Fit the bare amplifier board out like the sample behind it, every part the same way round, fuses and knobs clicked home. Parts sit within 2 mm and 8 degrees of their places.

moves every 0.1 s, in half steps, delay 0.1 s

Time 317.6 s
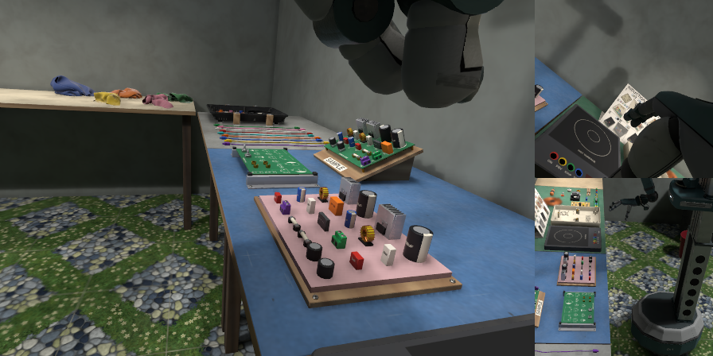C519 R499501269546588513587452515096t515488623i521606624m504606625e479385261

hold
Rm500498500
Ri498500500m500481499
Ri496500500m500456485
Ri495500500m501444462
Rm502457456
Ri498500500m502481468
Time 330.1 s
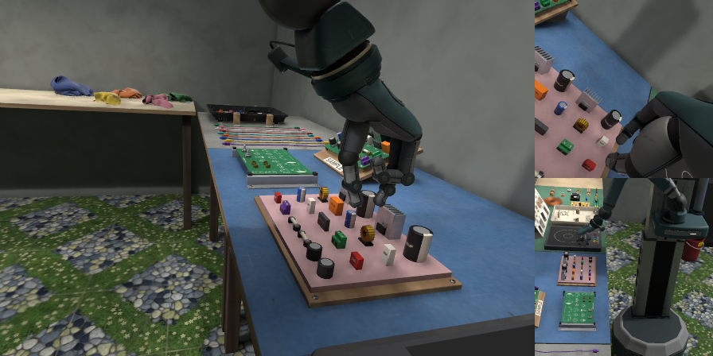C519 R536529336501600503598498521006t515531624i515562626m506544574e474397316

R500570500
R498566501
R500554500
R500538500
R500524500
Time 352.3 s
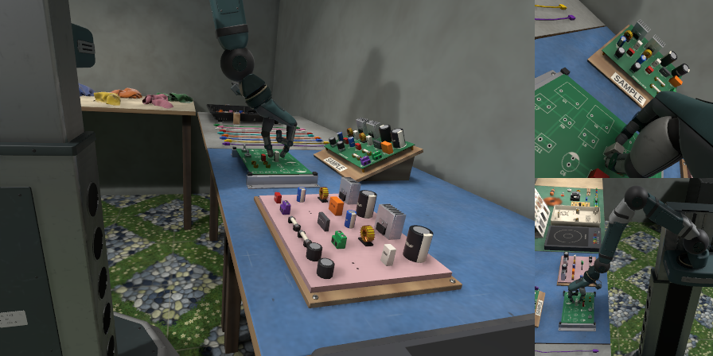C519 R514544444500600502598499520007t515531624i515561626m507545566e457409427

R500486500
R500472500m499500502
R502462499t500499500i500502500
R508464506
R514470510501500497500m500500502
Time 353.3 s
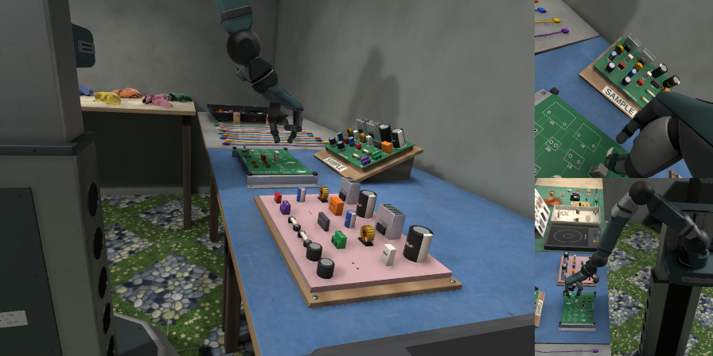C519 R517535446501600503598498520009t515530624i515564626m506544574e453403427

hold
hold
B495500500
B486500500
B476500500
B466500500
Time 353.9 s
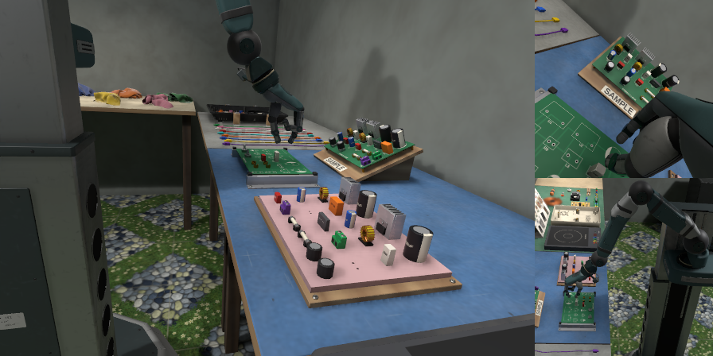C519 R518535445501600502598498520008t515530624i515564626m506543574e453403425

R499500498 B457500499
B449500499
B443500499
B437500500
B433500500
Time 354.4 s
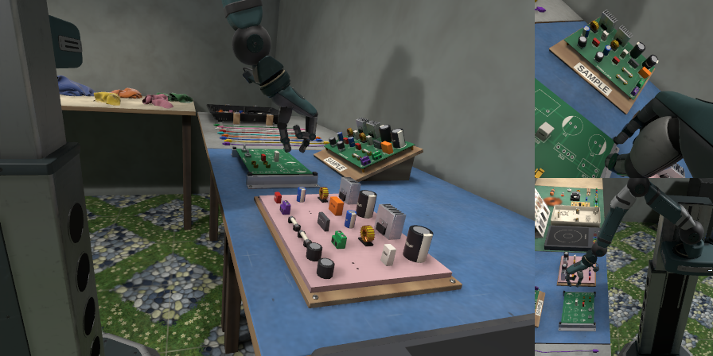C519 R524535418501600503598498520008t515530624i515564626m506543574e461403395

B431500499
B429500499
B430500499
B431500500
B435500499
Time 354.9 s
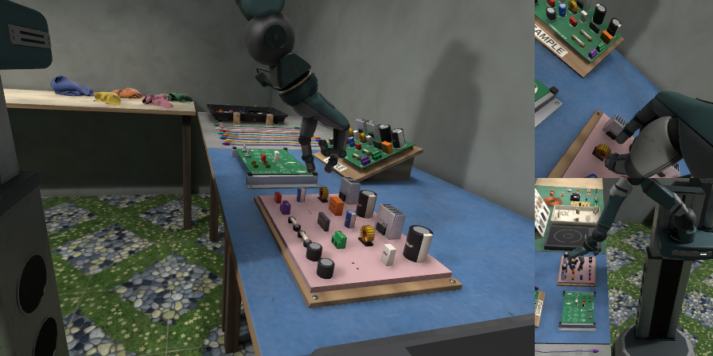C519 R533535382501600503598498520008t515530624i515564626m506543574e469403359

B439500499
B446500499
B453500500
B461500500
B470500500
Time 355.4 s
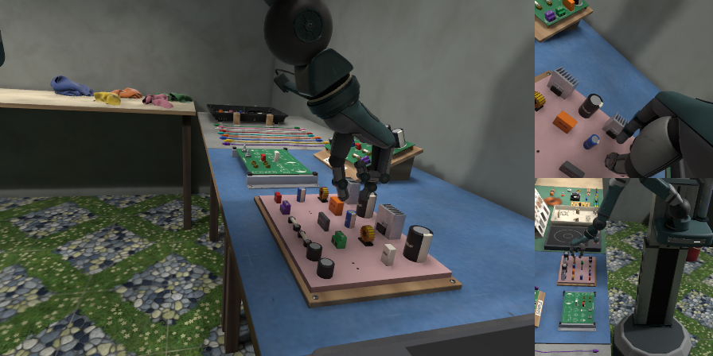C519 R540535355501600503598498520008t515530624i515564626m506543574e475403336

B480500500
B490500500
hold
hold
hold
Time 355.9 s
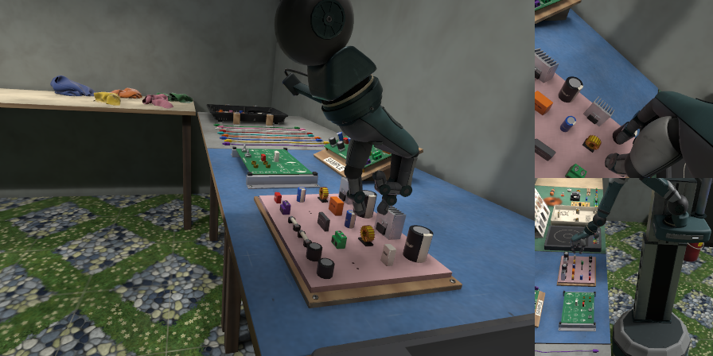C519 R542535346501600503598498520008t515530624i515564626m506543574e477403327

hold
hold
hold
R502500508
R507502515500498500500
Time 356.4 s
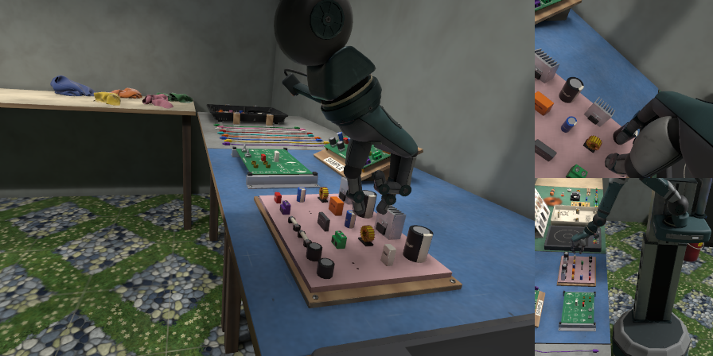C519 R542535346501600503598498520008t515530624i515564626m506543574e477403327

R512512523502498499500
R514524529503498501500
R511538520
R505544509
R501538502
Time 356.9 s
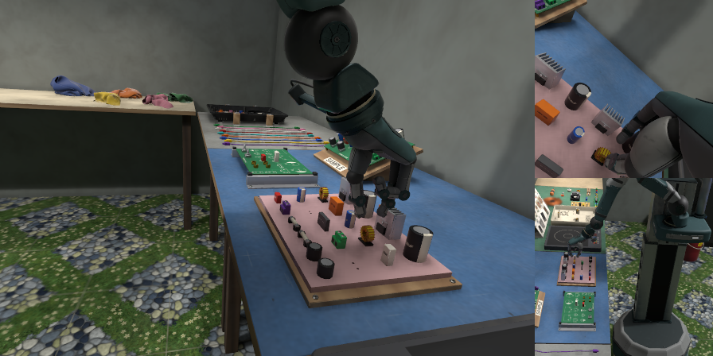C519 R545541352501600504598499521008t515530624i515564626m506543574e481410330

R498524501
R498512501
hold
hold
hold
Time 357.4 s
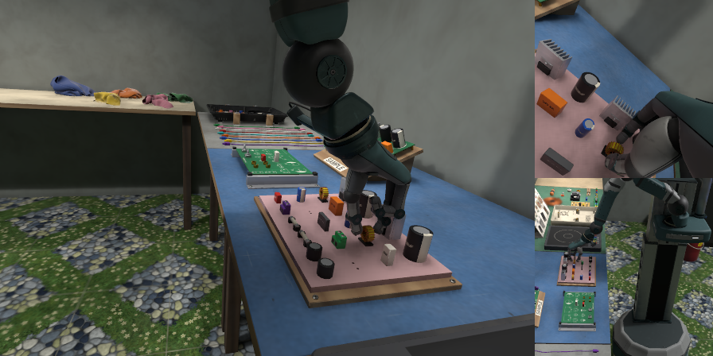C519 R544546352501600504598498521008t515530624i515564626m506543574e483413331

Rt500505500i501494500
hold
Ri501493500
Rt500504500i500493500
Rt500501500i500498499
Rt500504499i500495498m500500499
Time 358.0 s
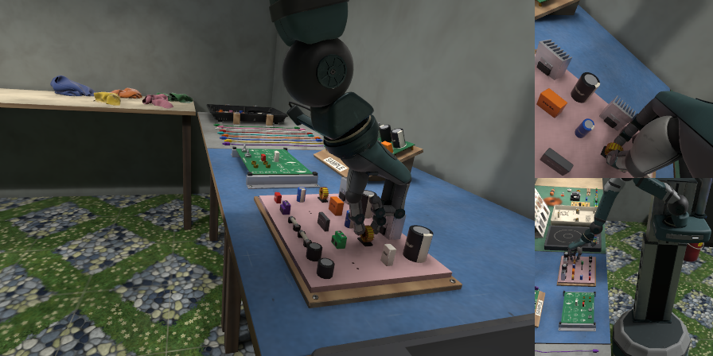C519 R545546352501600504598498521001t515534625i516557627m506543574e483413331

Rt501508497i502492496m500500497
Ri501492497
Rt500509497i501491497m500500497
Rm500500497
R500496500m500500497
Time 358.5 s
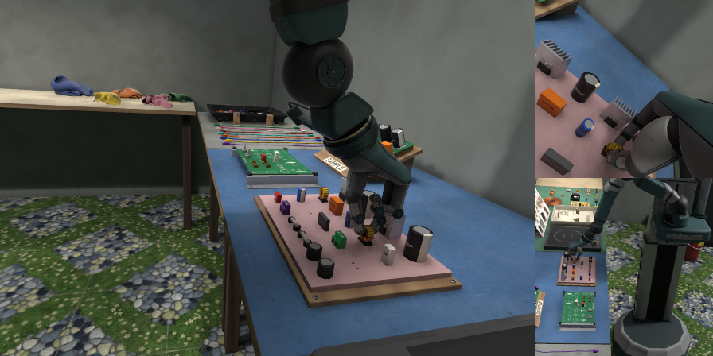C519 R544546352501600504598498521000t515535624i516557625m506543571e483413331

R500488500t501508498m500500497
R500476500
R500462500m500500497
R497448497
R491438492
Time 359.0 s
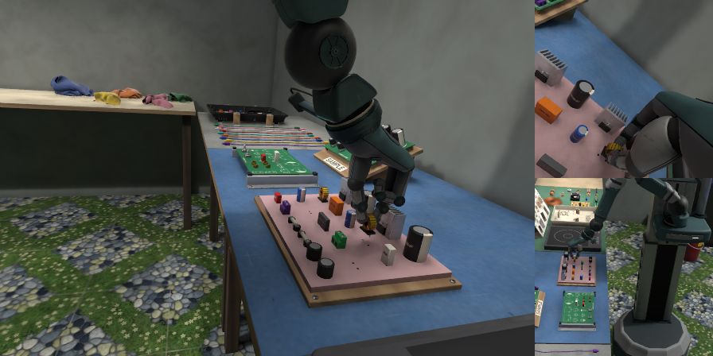C519 R545540352501600504598498521000t515535624i516556625m506544567e481409330

R480446485m500500497
R470470478498500501500
R469490476
R477498482m500501499
R486500490500500500500
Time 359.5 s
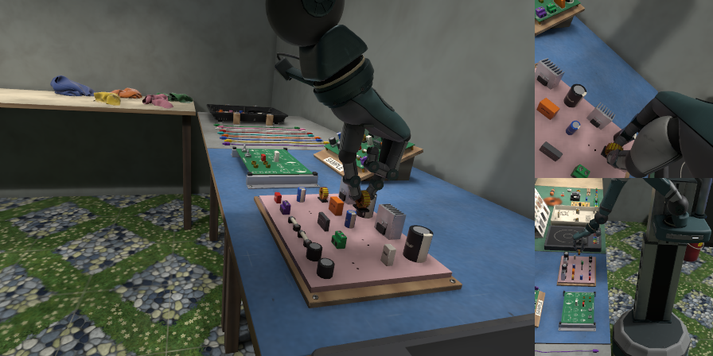C519 R538530347501600503598498521000t515535624i516556625m506544563e473399327

hold
R499500498500500500500
hold
R500500500
B502500500
B508500500
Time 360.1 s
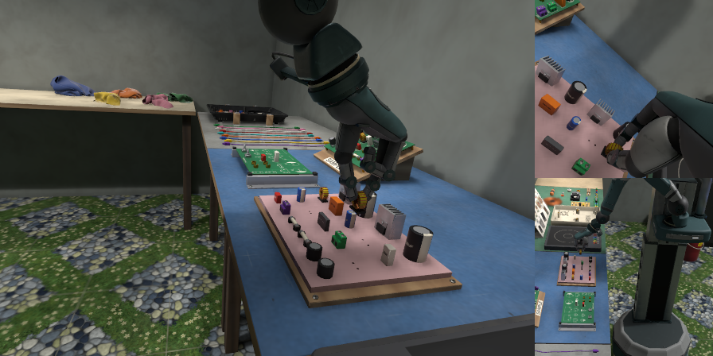C519 R537531346501600503598498520001t515535624i516556625m506545563e473399327

B516500500
B525500500
B533500500
B541500501
B548500501
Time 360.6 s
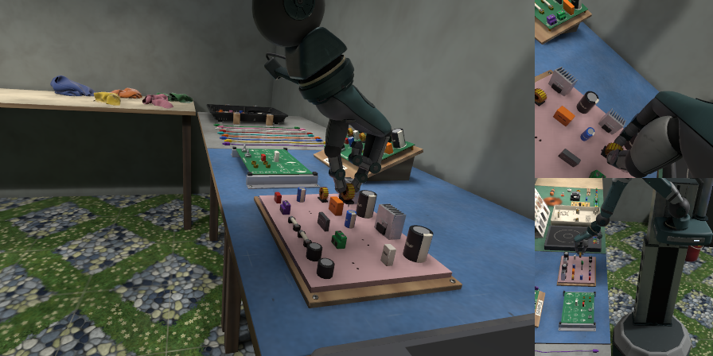C519 R535531358501600503598498520001t515535624i516556625m506545563e470399341

B554500501
B559500501
B564500501
B568500501
B571500501
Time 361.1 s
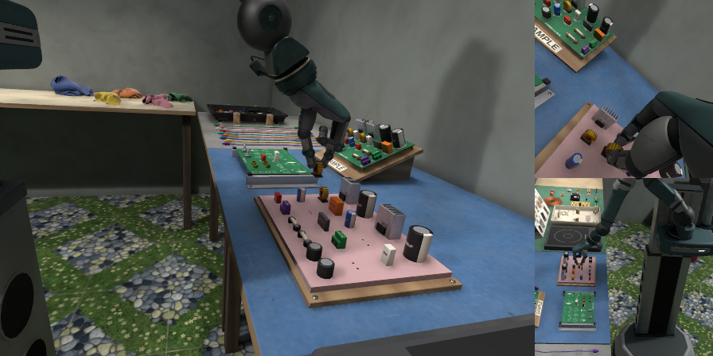C519 R527531388501600503598498521001t515535624i516556625m506545563e462399372

B572500501
B573500501
B572500501
B571500501
B568500500
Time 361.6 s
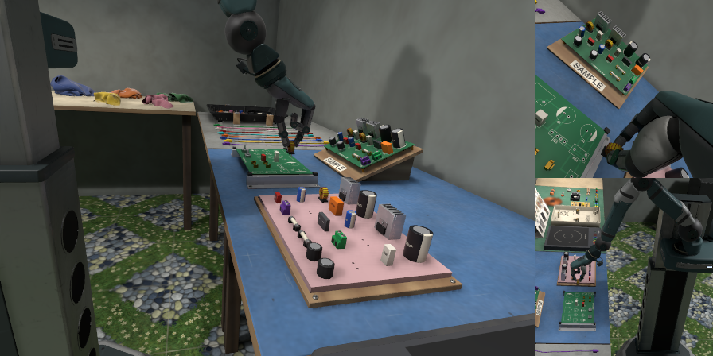C519 R518531426501600503598498521001t515535624i516556625m506545563e453399409

B564500500
B560500501
B554500501
B548500501
B541500500
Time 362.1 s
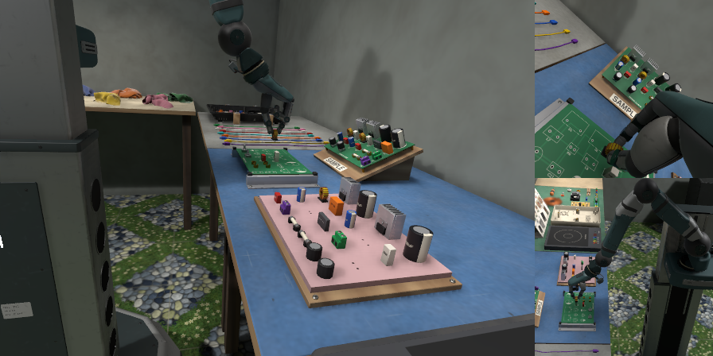C519 R511531455501600502598498521001t515535624i516556625m506545563e447399434

B533500500
B525500500
B517500501
B509500500
hold
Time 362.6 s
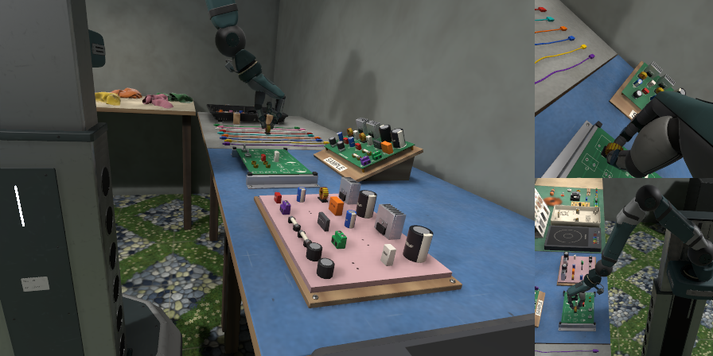C519 R507531471501600502598498521001t515535624i516556625m506545563e443399450

hold
hold
hold
R500508500501502502500
R501518497
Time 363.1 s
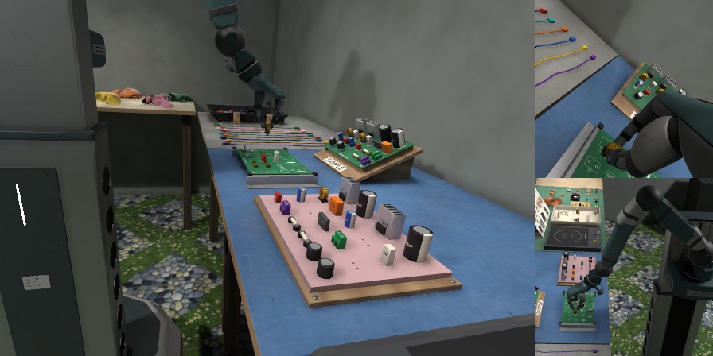C519 R506531471501600503598498521001t515535624i516556625m506545563e443399451

R503534497501502502500
R504542499501502502500
R502538499
R500526500
R500514500
